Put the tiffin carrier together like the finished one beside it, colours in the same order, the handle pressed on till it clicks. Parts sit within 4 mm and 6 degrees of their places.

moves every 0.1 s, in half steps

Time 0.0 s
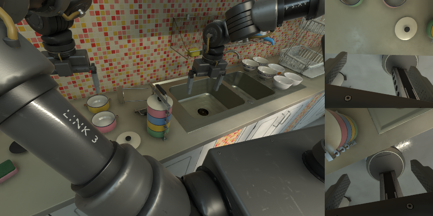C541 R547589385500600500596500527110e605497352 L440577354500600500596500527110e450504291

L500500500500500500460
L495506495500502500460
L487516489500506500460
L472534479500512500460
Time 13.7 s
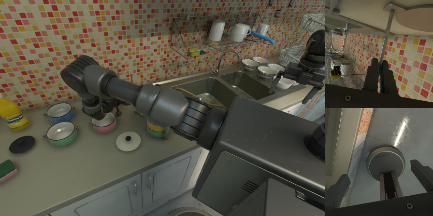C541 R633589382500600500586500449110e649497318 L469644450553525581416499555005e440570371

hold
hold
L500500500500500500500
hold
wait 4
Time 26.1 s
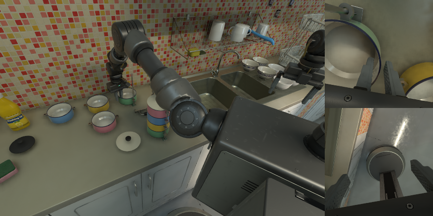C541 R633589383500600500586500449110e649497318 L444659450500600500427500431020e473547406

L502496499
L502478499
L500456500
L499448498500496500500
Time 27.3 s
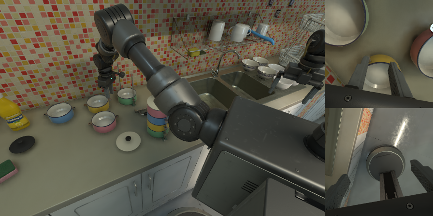C541 R633589382500600500586500449110e649497318 L434643438500600500483500401036e466535393

L456494452500438500500e469494463
L456498452500438500500
L458502453500440500500
L466508459500446500500
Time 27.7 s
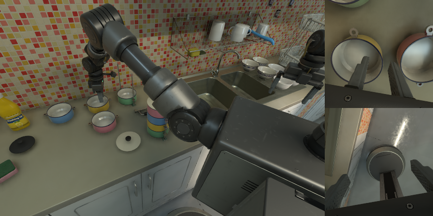C541 R633589383500600500586500449110e649497318 L425643428501600501527500404036e459535385

L473510470498454501500
L485516483498468501500
L494518493501482502500
L499514498501492502500
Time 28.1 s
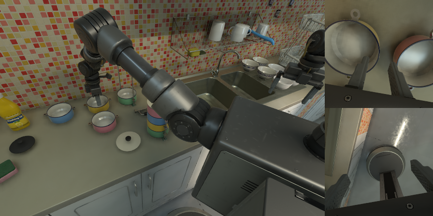C541 R633589383500600500586500449110e649497318 L422647425500600500546500411036e455537381

hold
hold
hold
L500518500
L498538501
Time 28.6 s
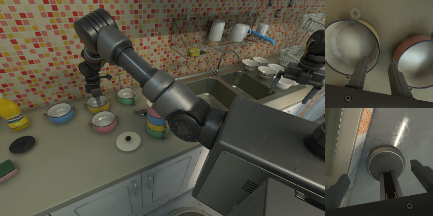C541 R633589382500600500586500449110e649497318 L422648425500600500546500411036e455538382

L498550501
L498548501
L499538498
L501526498500500500500
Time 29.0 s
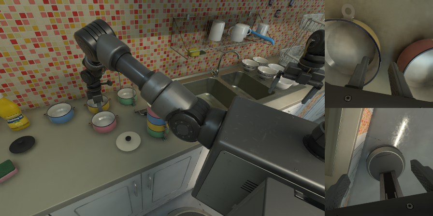C541 R633589383500600500586500449110e649497318 L421658425500600500546500411036e452546384

L502512499
hold
hold
L500500500500500500464
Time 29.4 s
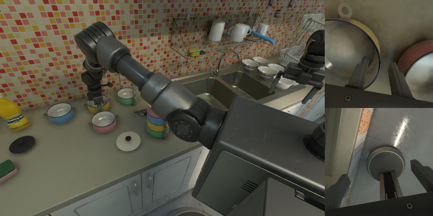C541 R633589383500600500586500449110e649497318 L422660425500600500546500411036e452547384

hold
hold
hold
hold
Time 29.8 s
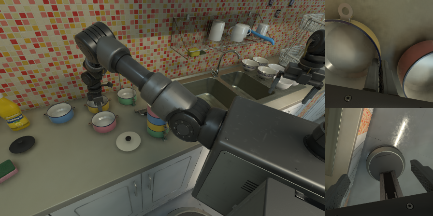C541 R633589383500600500586500449110e649497318 L422660425500600500546500411004e452547384

hold
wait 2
L500474500
L500450500
L496426501500506500500
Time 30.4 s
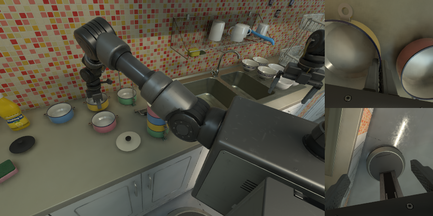C541 R633589383500600500586500449110e649497318 L421653425500600500546500411004e453543383

L492414500500512500500
L483396507500520500500e529440494
L474384511500526500500e534440495
L469378517500534500500e535448499
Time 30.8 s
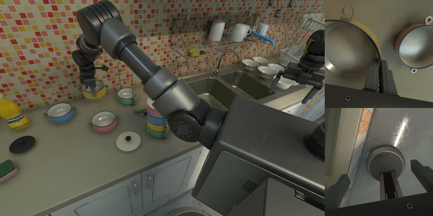C541 R633589383500600500586500449110e649497318 L417631427500600500531499405004e458532382

L471378522502540499500e534456503
L479378528502548501500e536464509
L491384536501554502500
L513400540500558500500
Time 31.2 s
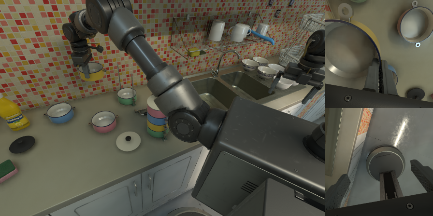C541 R633589382500600500586500449110e649497318 L414607433500600500495500400004e466524383

L531416546500560500500
L554440548500560500500
L575456548502560499500
L589480545502554499500
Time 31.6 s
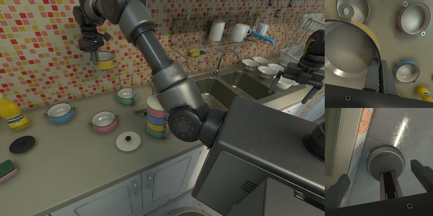C541 R633589383500600500586500449110e649497318 L426596443500600500454500411004e475519387

L594494541502550499500
L583508532500544500500
L568514523502536499500
L543520513501522498500
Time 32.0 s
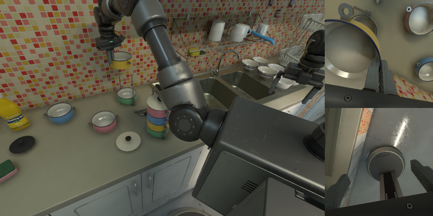C541 R633589383500600500586500449110e649497318 L442598449499600500430500429004e485514391

L522520506501514498500
hold
L502504499500502500500
hold
